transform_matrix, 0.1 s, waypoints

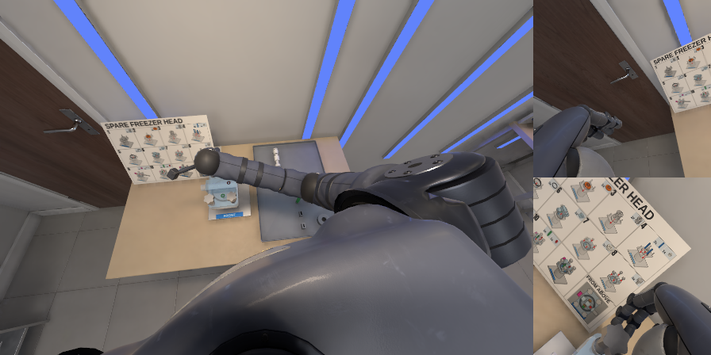R 515 -11 195, 1 1 -100, 100 -9 1, 21, tips 9 28 123, 25 67 125, 5 63 124, -10 43 56, -22 42 51. L 414 448 536, 0 0 -100, -100 0 0, 96, tips 15 12 123, 21 -106 124, 4 -106 125, -13 -107 122, -28 -104 102. Base. Head -29 62. Camera 106 -31 791, 41 -22 -89, -48 -88 0
right matrix: 0.087 0.996 0.013 0.515 0.996 -0.087 0.010 -0.011 0.012 0.012 -1.000 0.195; gripper: 0.021; thumb: 0.009 0.028 0.123; index: 0.025 0.067 0.125; middle: 0.005 0.063 0.124; ring: -0.010 0.043 0.056; little: -0.022 0.042 0.051
left matrix: 0.000 -1.000 0.000 0.414 -1.000 0.000 0.000 0.448 0.000 0.000 -1.000 0.536; gripper: 0.096; thumb: 0.015 0.012 0.123; index: 0.021 -0.106 0.124; middle: 0.004 -0.106 0.125; ring: -0.013 -0.107 0.122; little: -0.028 -0.104 0.102
base: 0.000 0.000 0.000
head: -0.503 1.089

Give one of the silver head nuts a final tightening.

right matrix: 0.114 0.993 0.009 0.515 0.993 -0.114 0.007 -0.009 0.008 0.008 -1.000 0.195; gripper: 0.008; thumb: 0.010 0.028 0.123; index: 0.025 0.068 0.125; middle: 0.005 0.064 0.124; little: -0.021 0.041 0.052
left matrix: 0.000 -1.000 0.000 0.414 -1.000 0.000 0.000 0.449 0.000 0.000 -1.000 0.536
head: -0.490 1.084
